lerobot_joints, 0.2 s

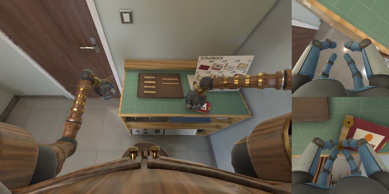R joints 66 91 -131 122 66 -55 -158, 479 -362 46, 0 0 -100, -76 -65 0, 28, tips 0 -23 179, 23 0 179, 0 24 179, -24 0 179. L joints 74 25 -78 107 39 -99 90, 612 280 34, 14 -25 -96, -29 -94 20, 40, tips 0 30 179, 30 0 179, 0 -29 179, -30 0 179. Torso joints 442. Base. Camera 102 -3 849, 50 -1 -87, -3 -100 0
{"right_j1.pos": 66.1, "right_j2.pos": 90.7, "right_j3.pos": -131.1, "right_j4.pos": 121.6, "right_j5.pos": 65.9, "right_j6.pos": -55.5, "right_j7.pos": -158.0, "right_grip.pos": 14, "right_thumb_x.pos": 0.0, "right_thumb_y.pos": -23.5, "right_thumb_z.pos": 179.2, "right_index_x.pos": 22.8, "right_index_y.pos": -0.1, "right_index_z.pos": 179.4, "right_middle_x.pos": 0.3, "right_middle_y.pos": 24.2, "right_middle_z.pos": 179.5, "right_ring_x.pos": -23.5, "right_ring_y.pos": 0.1, "right_ring_z.pos": 179.1, "left_j1.pos": 73.6, "left_j2.pos": 25.5, "left_j3.pos": -77.9, "left_j4.pos": 106.6, "left_j5.pos": 38.9, "left_j6.pos": -98.6, "left_j7.pos": 89.8, "left_grip.pos": 20, "left_thumb_x.pos": 0.0, "left_thumb_y.pos": 29.9, "left_thumb_z.pos": 179.0, "left_index_x.pos": 29.6, "left_index_y.pos": 0.0, "left_index_z.pos": 178.9, "left_middle_x.pos": 0.0, "left_middle_y.pos": -29.5, "left_middle_z.pos": 178.9, "left_ring_x.pos": -29.5, "left_ring_y.pos": 0.0, "left_ring_z.pos": 178.7, "t1.pos": 441.7, "forward.pos": 0.0, "left.pos": 0.0, "turn_left.pos": 0.0}

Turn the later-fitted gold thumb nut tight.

{"right_j1.pos": 66.1, "right_j2.pos": 90.7, "right_j3.pos": -131.0, "right_j4.pos": 121.6, "right_j5.pos": 65.9, "right_j6.pos": -55.5, "right_j7.pos": -158.0, "right_grip.pos": 8, "right_thumb_x.pos": 0.0, "right_thumb_y.pos": -17.9, "right_thumb_z.pos": 176.6, "right_index_x.pos": 14.0, "right_index_y.pos": -0.1, "right_index_z.pos": 175.6, "right_middle_x.pos": 0.3, "right_middle_y.pos": 15.6, "right_middle_z.pos": 175.5, "right_ring_x.pos": -15.3, "right_ring_y.pos": 0.1, "right_ring_z.pos": 175.2, "left_j1.pos": 73.6, "left_j2.pos": 25.5, "left_j3.pos": -77.9, "left_j4.pos": 106.6, "left_j5.pos": 38.9, "left_j6.pos": -98.6, "left_j7.pos": 89.8, "left_grip.pos": 21, "left_thumb_x.pos": 0.0, "left_thumb_y.pos": 29.8, "left_thumb_z.pos": 179.0, "left_index_x.pos": 29.9, "left_index_y.pos": 0.0, "left_index_z.pos": 179.1, "left_middle_x.pos": 0.0, "left_middle_y.pos": -29.9, "left_middle_z.pos": 179.1, "left_ring_x.pos": -30.1, "left_ring_y.pos": 0.0, "left_ring_z.pos": 179.0, "t1.pos": 441.7, "forward.pos": 0.0, "left.pos": 0.0, "turn_left.pos": 0.0}
